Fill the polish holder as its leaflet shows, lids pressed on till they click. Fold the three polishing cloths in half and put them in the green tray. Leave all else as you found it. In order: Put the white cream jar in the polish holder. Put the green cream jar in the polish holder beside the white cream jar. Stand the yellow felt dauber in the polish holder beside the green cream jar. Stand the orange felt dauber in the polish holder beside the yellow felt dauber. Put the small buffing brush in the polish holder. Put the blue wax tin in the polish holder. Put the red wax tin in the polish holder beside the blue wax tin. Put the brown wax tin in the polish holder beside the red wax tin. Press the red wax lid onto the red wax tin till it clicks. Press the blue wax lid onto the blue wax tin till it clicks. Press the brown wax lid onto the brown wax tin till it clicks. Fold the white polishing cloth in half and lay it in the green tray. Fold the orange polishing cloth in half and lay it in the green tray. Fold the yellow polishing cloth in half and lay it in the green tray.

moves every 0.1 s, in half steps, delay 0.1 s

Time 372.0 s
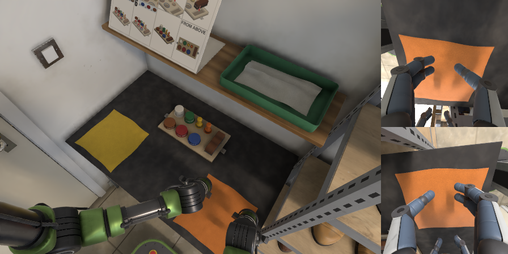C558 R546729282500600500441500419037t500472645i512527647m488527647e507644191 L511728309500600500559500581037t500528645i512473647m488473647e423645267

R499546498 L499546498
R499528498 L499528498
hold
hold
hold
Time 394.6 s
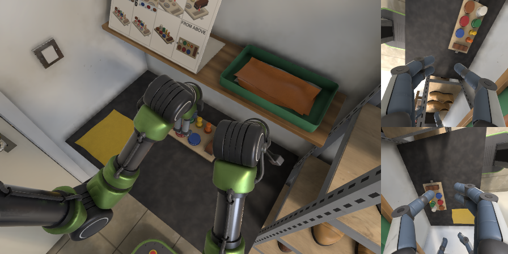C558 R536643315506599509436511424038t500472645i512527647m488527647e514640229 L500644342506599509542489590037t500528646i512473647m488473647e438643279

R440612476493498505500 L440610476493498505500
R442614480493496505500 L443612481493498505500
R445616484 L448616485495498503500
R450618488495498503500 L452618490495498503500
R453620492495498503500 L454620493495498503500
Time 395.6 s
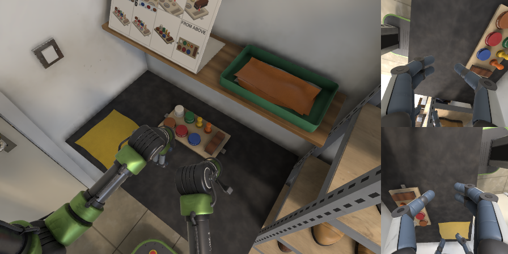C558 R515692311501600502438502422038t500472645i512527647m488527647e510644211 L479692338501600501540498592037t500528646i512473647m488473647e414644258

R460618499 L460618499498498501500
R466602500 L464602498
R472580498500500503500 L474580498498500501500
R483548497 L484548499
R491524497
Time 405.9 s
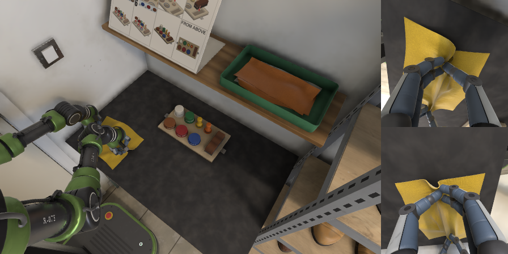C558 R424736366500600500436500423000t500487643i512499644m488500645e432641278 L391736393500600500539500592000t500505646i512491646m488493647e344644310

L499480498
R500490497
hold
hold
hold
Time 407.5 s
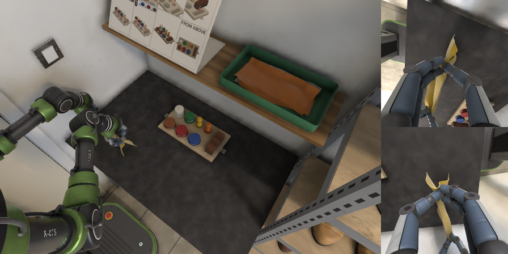C558 R427713366500600500436500423000t500487643i512499644m488500645e435644269 L393713392500600500540500592000t500505646i512491646m488493647e340643304

R553410475502502499500 L551410475502506499500
R557412473502502499500 L552410473502506499500
R557412473502504499500 L554412472502506499500
R557414473 L554412472500506500500
R555416474500504497500 L554414472500508500500
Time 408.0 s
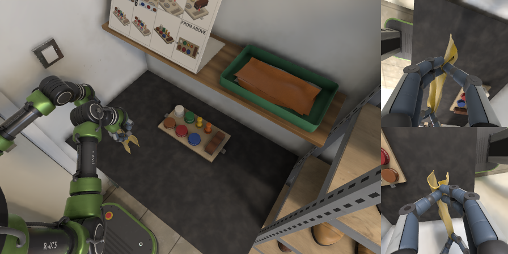C558 R438695361500600501434501424000t500487643i512499644m488500645e438645262 L403695388500600501543499590000t500505646i512491646m488493647e338643306

R547426477 L547426477
R538442481 L536442482502504499500
R522464487 L522464487
L510480493500502500500
hold
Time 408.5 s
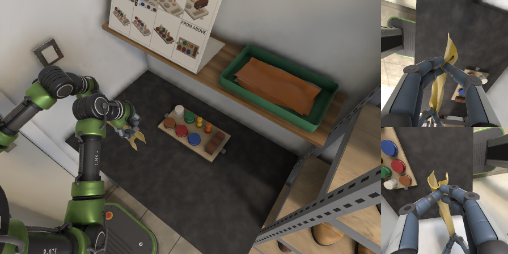C558 R447681357501600502433502425000t500487643i512499644m488500645e438645259 L412681383501600502546498589000t500505646i512491646m488493647e340644311

hold
R502498499
L499500498
hold
hold
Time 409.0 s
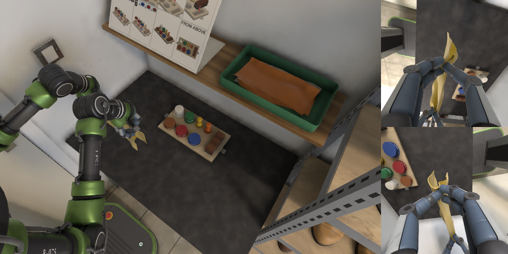C558 R447680357501600501433502426000t500487643i512499644m488500645e438645259 L413680383501600501547498588000t500505646i512491646m488493647e341644311

B500496500
B500488500
B500478500
B500468500
B500459500
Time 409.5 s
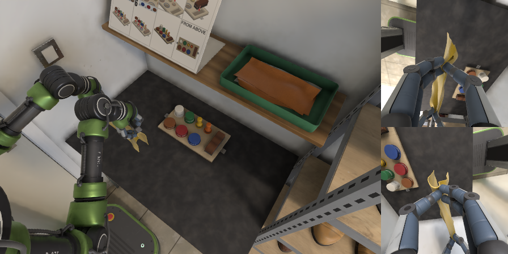C558 R450680355502600501433502425000t500487643i512499644m488500645e442645256 L415681381501600501547499588000t500505646i512491646m488493647e345644308

B500451500
B500445500
B500440500
B499438500
B499436500
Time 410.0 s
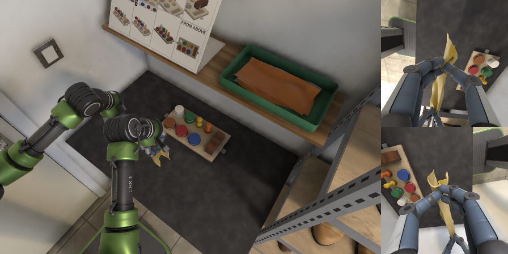C558 R474680338501600501433502426000t500487643i512499644m488500645e465645240 L439680364501600501547498588000t500505646i512491646m488493647e367644292

B500436499
B500437499
B500440500
B500445500
B500451500
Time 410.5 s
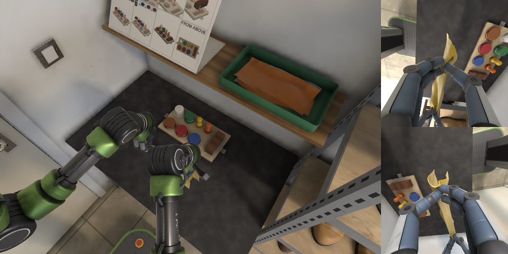C558 R502680317501600501433502426000t500487643i512499644m488500645e493645219 L467680343501600501547498588000t500505646i512491646m488493647e395644271

B500459500
B500467500
B500476500
B500486500
hold
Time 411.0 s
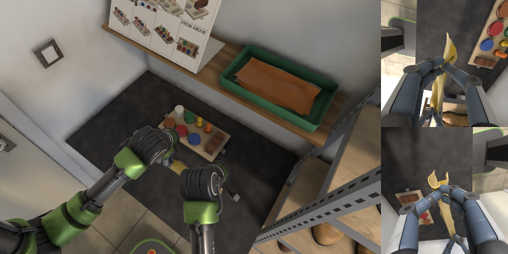C558 R519680304501600502433502426000t500487643i512499644m488500645e510645207 L485680330500600502547498588000t500505646i512491646m488493647e412644259

hold
B500500500
hold
hold
hold
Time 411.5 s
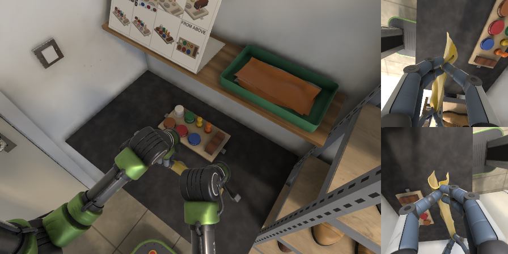C558 R519680304501600501433502426000t500487643i512499644m488500645e511645206 L484680330501600501547499588000t500505646i512491646m488493647e413644258

L502498496
hold
hold
hold
R506480498 L504480499
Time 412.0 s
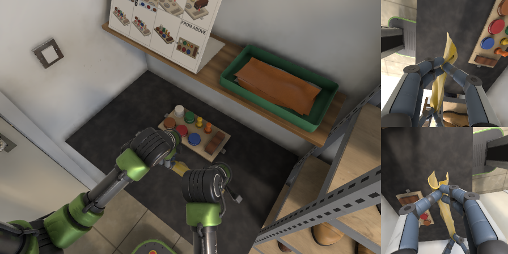C558 R520680304501600501433502426000t500487643i512499644m488500645e511645206 L485680330501600501547498588000t500505646i512491646m488493647e413644258

R517460500502500499500 L514460500502500499500
R528430502 L528430502
R538408505503502498500 L537408504503500498500
R543394506503502498500 L541392506503500498500
R546388507503502498500 L543386506503500498500
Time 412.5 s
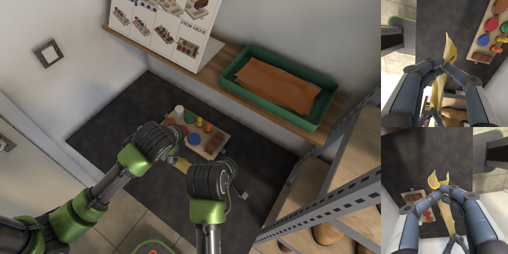C558 R523671304502600502433503426000t500487643i512499644m488500645e511645209 L489671330502600502547497588000t500505646i512491646m488493647e417645262

R546386507502502496500 L543386506503500498500
R546386507502502496500 L545386508503500498500
R548388510505502497500 L545388512505500497500
R552390515505502497500 L547388516
R554390521505504497500 L552390522503500498500
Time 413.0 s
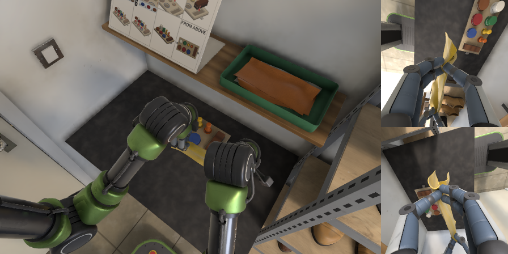C558 R533648307504600505432506427000t500487643i512499644m488500645e513643220 L498648333504600505547494588000t500505646i512491646m488493647e431644273

R555392527 L554392528503500498500
R557396533503504498500 L556396534505500497500
R560398537505502497500 L556398539505502497500
R559400539505502497500 L556398542505502497500
R559400539504504495500 L556398542505502497500
